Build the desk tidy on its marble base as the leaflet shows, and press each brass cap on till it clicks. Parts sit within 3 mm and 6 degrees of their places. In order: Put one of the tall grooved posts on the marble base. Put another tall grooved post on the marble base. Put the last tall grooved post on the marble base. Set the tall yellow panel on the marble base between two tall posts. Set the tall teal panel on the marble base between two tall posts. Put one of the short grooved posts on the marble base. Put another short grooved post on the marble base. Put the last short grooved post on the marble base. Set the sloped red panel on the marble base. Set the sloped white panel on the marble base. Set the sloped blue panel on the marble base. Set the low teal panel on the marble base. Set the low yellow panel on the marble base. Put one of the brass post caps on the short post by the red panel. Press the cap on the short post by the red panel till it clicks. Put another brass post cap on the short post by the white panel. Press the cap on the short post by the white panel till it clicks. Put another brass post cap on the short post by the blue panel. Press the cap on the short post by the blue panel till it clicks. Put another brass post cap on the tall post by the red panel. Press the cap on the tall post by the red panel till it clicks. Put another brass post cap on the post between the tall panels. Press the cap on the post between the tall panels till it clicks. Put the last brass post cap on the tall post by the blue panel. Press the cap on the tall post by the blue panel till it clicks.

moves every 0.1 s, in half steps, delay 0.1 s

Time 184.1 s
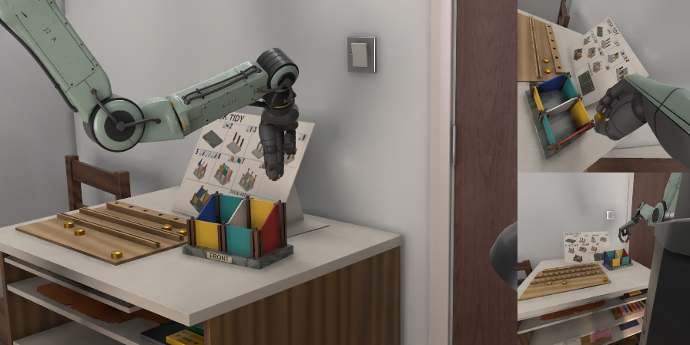C513 R505608698501600500504500600016t520536649i531572650m508571650r487551567e431570635

R435522446500464500500m499490496
R435530446500464500500
R440532449499464502500
R457534460499464502500
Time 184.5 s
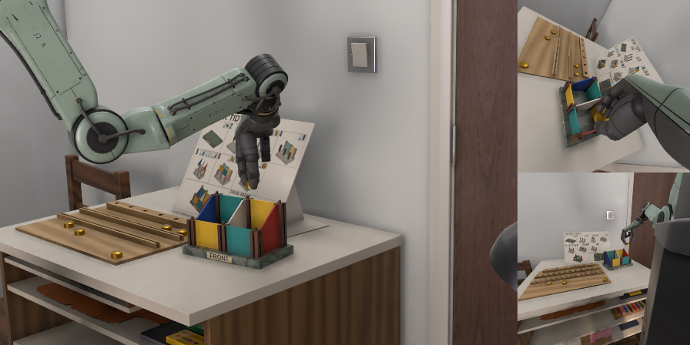C513 R492612687502600501479499598016t519536649i530572649m508571650r487551567e424575630

R480540472501464502500
R506546486501464502500
R531550499498464501500
R540546509498470501500
